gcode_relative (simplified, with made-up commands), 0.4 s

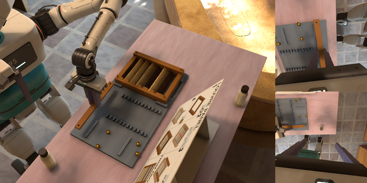R 349 -130 332, 0 0 -100, 0 -100 0, 128. L 370 157 82, 1 0 -100, -98 -20 -1, 22. Base. Camera 957 -227 1023, -41 45 -79, 77 64 -3

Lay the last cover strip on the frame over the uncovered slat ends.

T2 G91 G1 X13.9 Y36.5 Z24.9 A-0.1 B0.4 C15.3 S0.0
